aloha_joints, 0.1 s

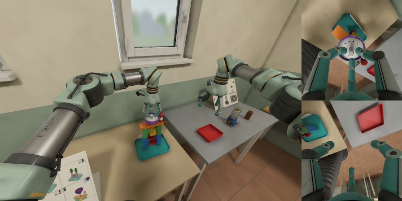R joints 109 24 -104 45 -114 120 -90, 647 -275 359, 0 1 -100, -36 -93 -1, 102, tips 0 -56 147, 52 30 147, -52 30 147. L joints 106 12 -102 66 -110 108 30, 604 69 313, 5 3 -100, 98 21 6, 27, tips 0 19 147, 19 -11 146, -20 -11 146. Torso joints 406. Base. Head 7 30. Camera 118 10 686, 86 11 -50, 13 -99 0
[1.858, 0.207, -1.777, 1.145, -1.922, 1.878, 0.520, 0.19, 0.000, 0.019, 0.147, 0.019, -0.011, 0.146, -0.020, -0.011, 0.146, 1.896, 0.421, -1.818, 0.778, -1.996, 2.092, -1.575, 0.72, 0.000, -0.056, 0.147, 0.052, 0.030, 0.147, -0.052, 0.030, 0.147, 0.406, 0.000, 0.000, 0.000, 0.126, 0.518]

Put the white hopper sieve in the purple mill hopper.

[1.912, 0.250, -1.776, 1.201, -1.907, 1.916, 0.512, 0.19, 0.000, 0.019, 0.147, 0.019, -0.011, 0.146, -0.020, -0.011, 0.146, 1.897, 0.421, -1.818, 0.780, -1.996, 2.092, -1.574, 0.72, 0.000, -0.057, 0.147, 0.052, 0.030, 0.147, -0.052, 0.030, 0.147, 0.406, 0.000, 0.000, 0.000, 0.129, 0.518]
